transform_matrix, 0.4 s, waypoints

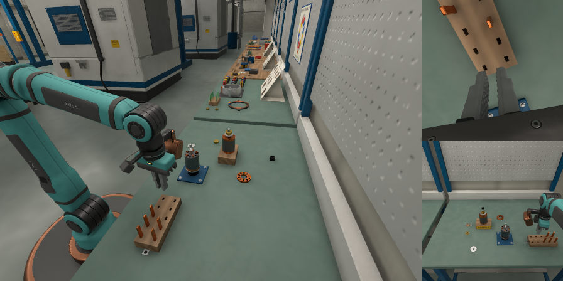R 482 71 121, 0 1 -100, -100 -2 0, 12. Camera 829 -254 555, -38 76 -52, 90 43 -3
matrix: 0.020 -1.000 0.003 0.482 -1.000 -0.020 0.013 0.071 -0.013 -0.003 -1.000 0.121; gripper: 0.012

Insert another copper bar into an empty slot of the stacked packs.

matrix: 0.211 -0.978 0.000 0.473 -0.977 -0.211 0.004 0.026 -0.004 -0.001 -1.000 0.084
